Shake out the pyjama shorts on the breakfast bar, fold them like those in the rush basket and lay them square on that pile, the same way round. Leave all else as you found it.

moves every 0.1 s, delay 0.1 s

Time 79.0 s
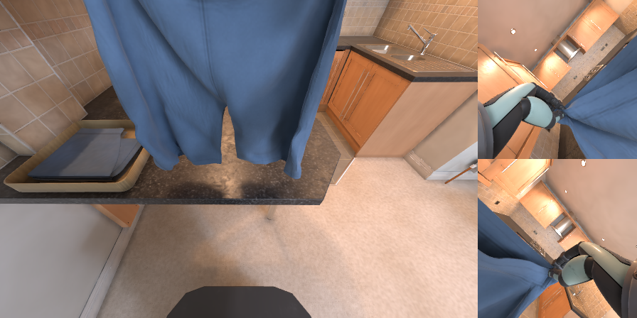C547 R536479334504582557507443582000t516539602i519547606m506543604e594485259 L451479334500582557501557418000t511460601i519453605m503454604e398506277 E500539

hold
hold
hold
hold
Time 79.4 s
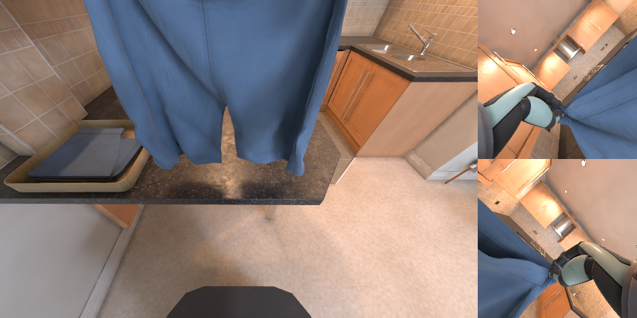C547 R536479334504582557507443582000t516539602i519547606m506543604e594485259 L451479334500582557501557418000t511460601i519453605m503454604e398506277 E500539

R501498492499500500500 L500498492499500500500
R501498486498500500500 L500498486497500500500
R500498483497501500500e501501501 L499498483497500500500
R500499482497501500500 L500498482497500500500
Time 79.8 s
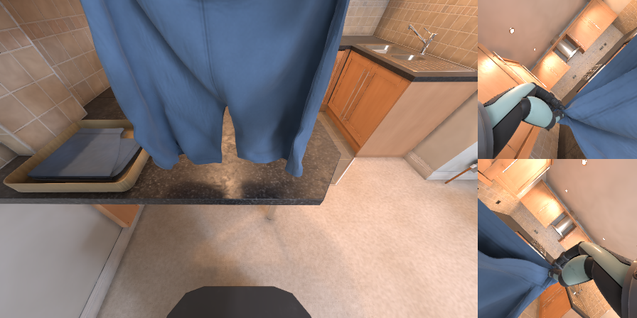C547 R536479330504583555507445583000t516539602i519547606m506543604e595485258 L451479330500584555500555416000t511460601i519453605m503454604e397505275 E500539

R500499483497501500500 L500498483497500500500
R501498484496501500500 L500499483496500501500
R501499483496500500500e501500498 L499499482496500500500
R501500482496500501500e501501501 L499499481496500500500
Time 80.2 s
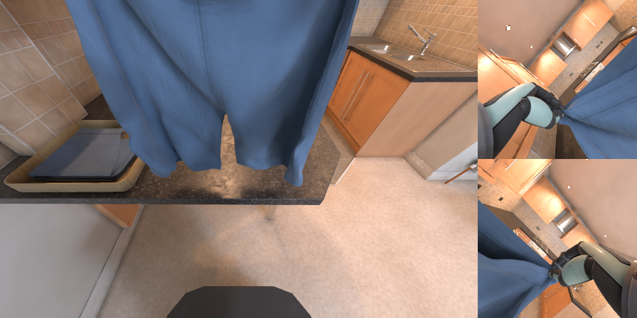C547 R536479324505586550508449586000t516539602i519547606m506543604e596485256 L451479323500586551500551414000t511460601i519453605m503454604e396502271 E500539

R501500481495501501500e500500499 L500500481495500500500
R501500481495501500500 L500500481495499500500
R500501482495501500500 L500500482495499500500
R500501483495502501500 L500501482494500500500
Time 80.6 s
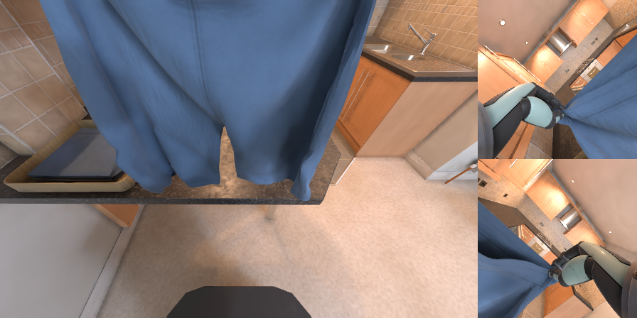C547 R536480316504589545509455589000t516539602i519547606m506543604e596484255 L451480316500589545500545411000t511460601i519453605m503454604e396499266 E500539

R501502484494501501500e499500501 L500502483494500500500
R501503485494501500500e500501503 L500503485494500500500
R501504487494502500500 L500504487494500500500
R501506488495502501500 L500506488495500500500
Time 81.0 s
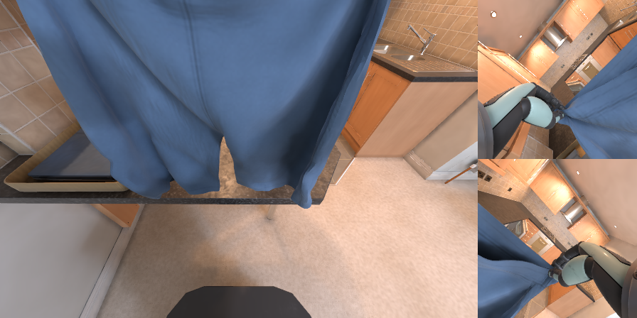C547 R536482310505593537512463592000t516539602i519547606m506543604e595484254 L452482309500593537500537407000t511460601i519453605m503454604e395497263 E500539

R500511489496502501500 L500511489495500501500
R500516490496503501500 L500516490496500500500
R501519493496503500500 L500519493497500500500
R501519496497503500500 L499519496497500500500
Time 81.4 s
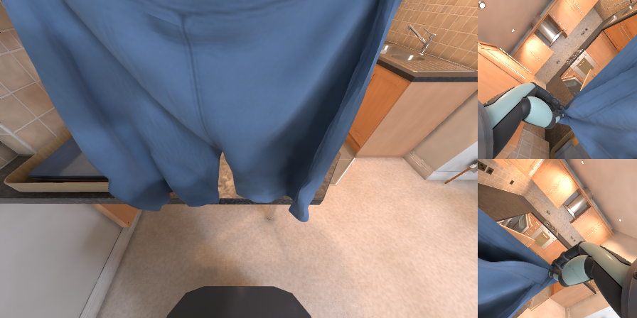C547 R536489305505595531516469594000t516539602i519547606m506543604e597485254 L452488305500595531500531405000t511460601i519453605m503454604e392499261 E500539

R501517498 L500517498
R501515499498501500500 L500516499498500500500
R501514499 L500515499
R500514499499501501500 L500514499
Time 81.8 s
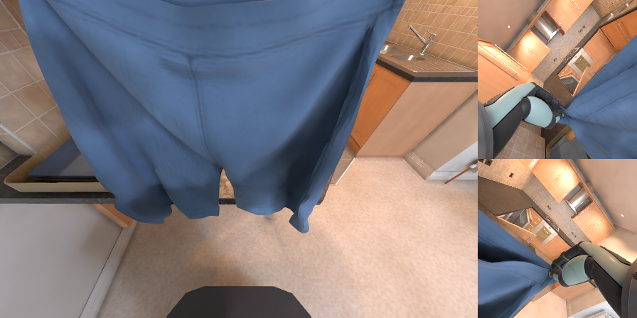C547 R536497305506596528518472594000t516539602i519547606m506543604e598486256 L451496305500596528500528404000t511460601i519453605m503454604e389501260 E500539

R500513499 L500512499499500500500e496507504
R501511499499501500500 L500511499
R501510500 L500511500499499500500
R501510500 L500510500
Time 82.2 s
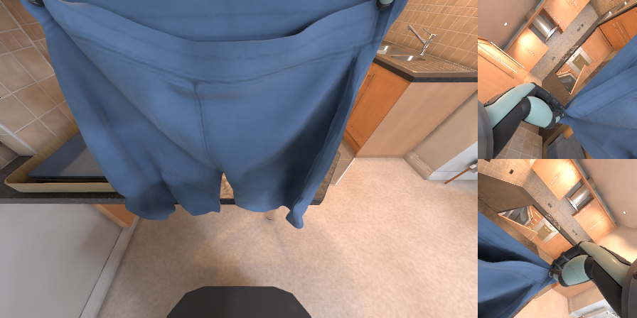C547 R536503305506596526520473594000t516539602i519547606m506543604e600488257 L451503305500596527500527404000t511460601i519453605m503454604e387504261 E500539

R501509500499500500500 L500510500499500500500
R501508499 L500509500
R500505499 L500504499
hold
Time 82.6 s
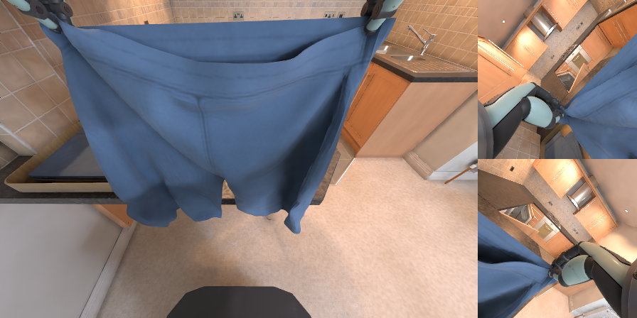C547 R536507306506596526520474594000t516539602i519547606m506543604e600489258 L451507305500597526500526403000t511460601i519453605m503454604e386506261 E500539

hold
hold
hold
hold
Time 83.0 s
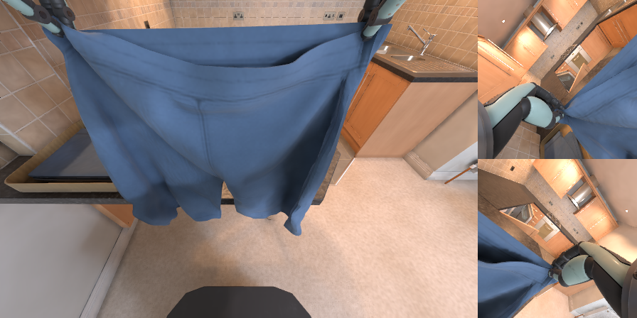C547 R536508306506597526520474595000t516539602i519547606m506543604e600489258 L451508305500597526501526403000t511460601i519453605m503454604e386506261 E500539

hold
hold
hold
hold
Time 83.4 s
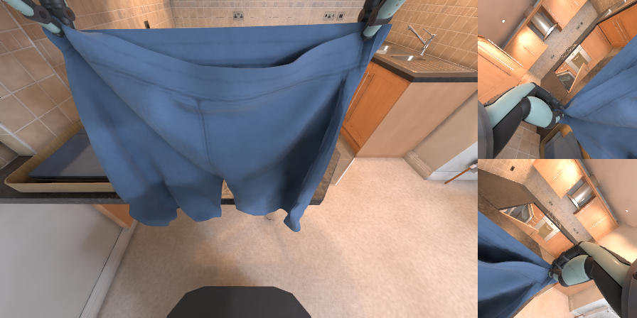C547 R536508306506597525520474595000t516539602i519547606m506543604e600489258 L451508305500597526501526403000t511460601i519453605m503454604e386506260 E500539

hold
hold
hold
hold
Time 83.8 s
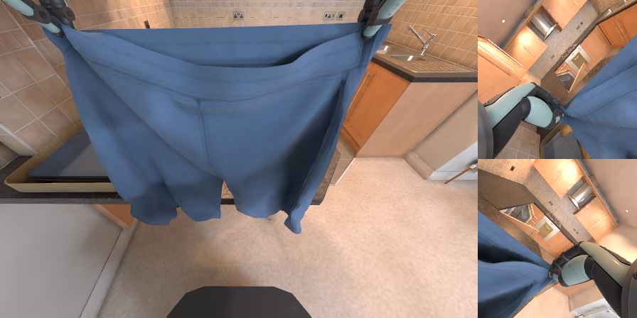C547 R536508306506597525520474595000t516539602i519547606m506543604e600489258 L451508305500597526501526403000t511460601i519453605m503454604e386506261 E500539

hold
hold
hold
hold
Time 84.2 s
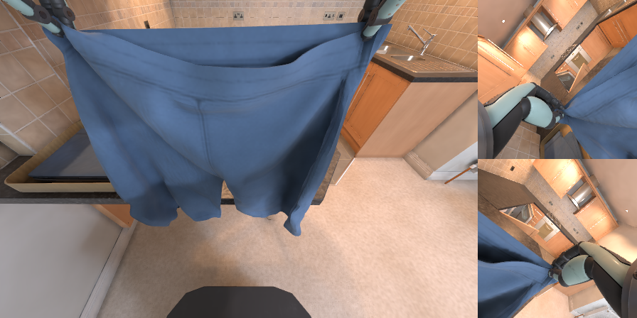C547 R536508306506597525520474595000t516539602i519547606m506543604e600489258 L451508305500597526501526403000t511460601i519453605m503454604e386506261 E500539

hold
hold
hold
hold
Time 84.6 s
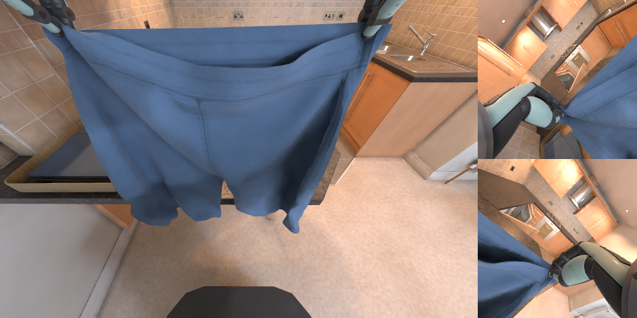C547 R536508306506597525520474595000t516539602i519547606m506543604e600489258 L451508305500597526501526403000t511460601i519453605m503454604e386506261 E500539

hold
hold
hold
hold
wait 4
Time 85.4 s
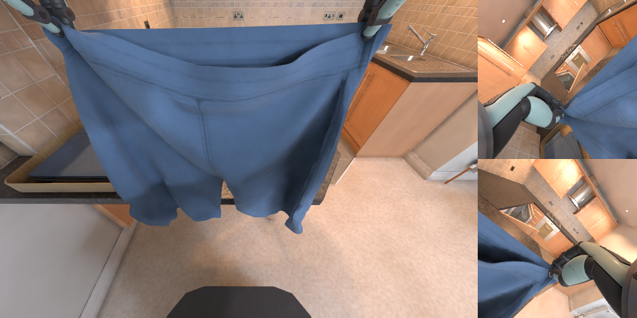C547 R536508306506597525520474595000t516539602i519547606m506543604e600489258 L451508305500597526501526403000t511460601i519453605m503454604e386506261 E500539

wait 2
R501505500500500501500 L500506500499500501500
R501513502499500501500 L500514502
R501516503 L500517503
R501517504 L500517504499500500500
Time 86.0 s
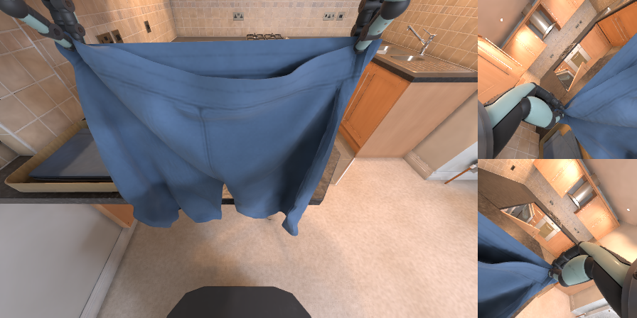C547 R536513307505597525520475595000t516539602i519547606m506543604e601491260 L451513307499597525500525403000t511460601i519453605m503454604e385508261 E500539

R500518504499500500500 L500517504
R500518504 L500518504499500500500
R501519505499500501500 L500520505
R501520506499500501500 L500521506499500500500
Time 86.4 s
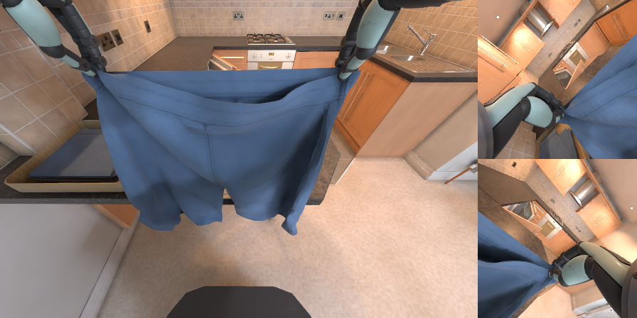C547 R536522309505597523520476595000t516539602i519547606m506543604e602494263 L451522309500597524500524403000t511460601i519453605m503454604e383511261 E500539

R501521508 L500521508
R501522509499500500500 L500522509499500500500
R500523510 L500523510499500500500
R500523512499500501500 L500524512499500500500
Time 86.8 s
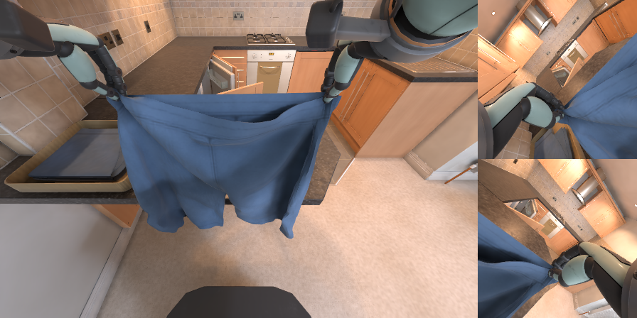C547 R536532313505597522520478595000t516539602i519547606m506543604e603497268 L451532313500598522500522402000t511460601i519453605m503454604e382515263 E500539

R501524513498500501500 L500525513498500500500
R501524514 L500525514
R501525517499499500500 L500525516
R501525519499498500500 L500525519499500500500
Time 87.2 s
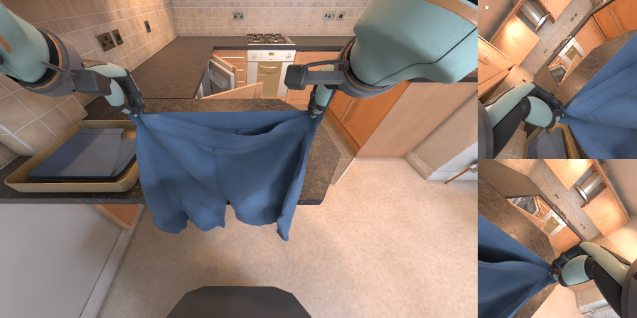C547 R536544320504598520520480596000t516539602i519547606m506543604e603502274 L451544320500598520500520402000t511460601i519453605m503454604e381521267 E500539

R501525521 L500525522
R501525524500498501500 L501525524
R501524526499498501500 L501524525500500500500
R501523527499498500500 L500523526499500500500
